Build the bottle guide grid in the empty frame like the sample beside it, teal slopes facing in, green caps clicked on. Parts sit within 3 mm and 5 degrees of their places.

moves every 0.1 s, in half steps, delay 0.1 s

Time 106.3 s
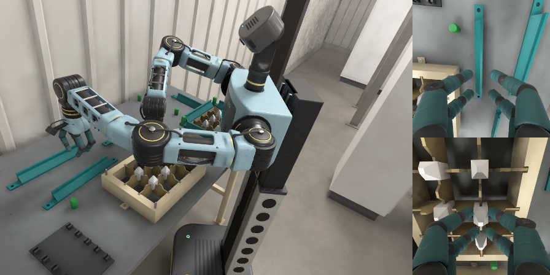C535 R482665439504600504416501554019t519482631i519517631m481514630r481488630e484587509 L422650420500600500412500547025t519520631i519480631m481480631r481519631e487603380

R501512501i500490497m500496499r500504499
hold
Rt500506499i500489497m500496499r500504499
R503500500
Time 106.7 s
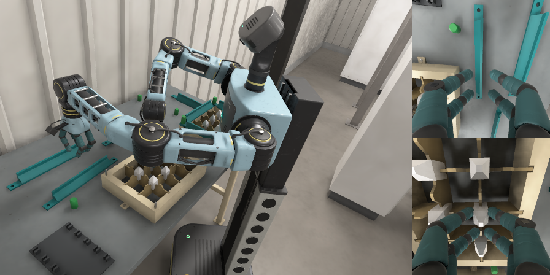C535 R481668439504600504416501554019t519482631i519517631m481511629r481490629e484589509 L422650420500600500412500547025t519520631i519480631m481480631r481519631e487603380

Ri500491496m500499499r500502499
Rt500505498i500493497m500502500r500499500
Rt500502499i500496499m500501500
Rt500499500i500499500m500500501r500501500
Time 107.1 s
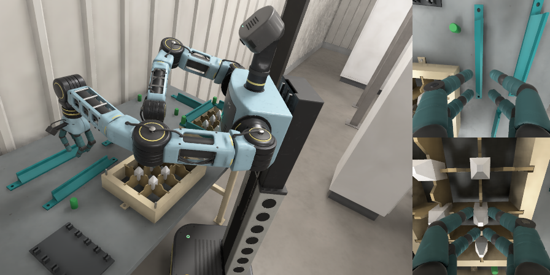C535 R482668439503600504416501554019t519482631i519517631m481510628r481491629e484589509 L422650420500600500412500547025t519520631i519480631m481480631r481519631e487603380

Rt500498500i500502500m500501500r500498500
Rt500496500i500504500m500504500r500496500
Rt500495500i500506500m500508501r500490501
Rt500497500i500504500m500509502r500490502
Rt500499500i500504500m500507502r500492501
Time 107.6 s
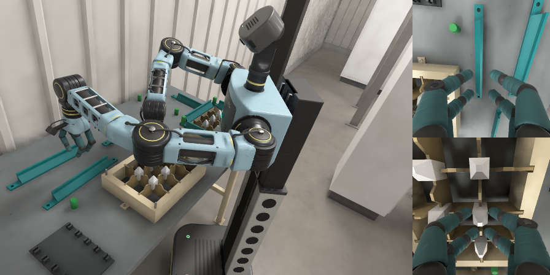C535 R482668439503600504416501554026t519478631i519520631m481514629r481487629e484589509 L422650420500600500412500547025t519520631i519480631m481480631r481519631e487603380

Rm500505501r500495501
R501496501t500501500i500503500
R501494501m500502500
R501488501r500499500
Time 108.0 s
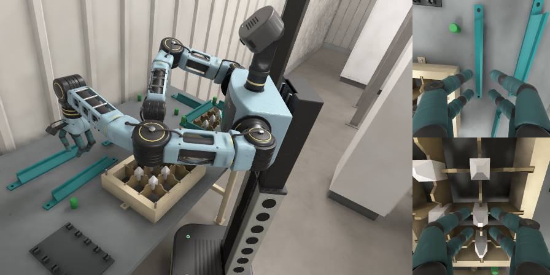C535 R482668439504600504416501554028t519477631i519522631m481521631r481479631e484589509 L422650420500600500412500547025t519520631i519480631m481480631r481519631e487603380

R503480503
R503466506
R501450516i500500501
R497448541t500495500i500504500m500505500r500495500
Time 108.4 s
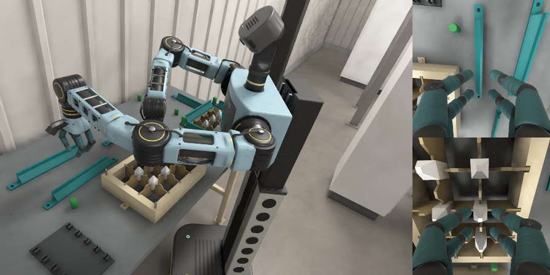C535 R482665439503600504416501554030t519478631i519524631m481522631r481478631e484587510 L422650420500600500412500547025t519520631i519480631m481480631r481519631e487603380

R494460579i500503500e518478579
R492476609499498501500e529484604
R491488626e538492617
R491494631e547500615
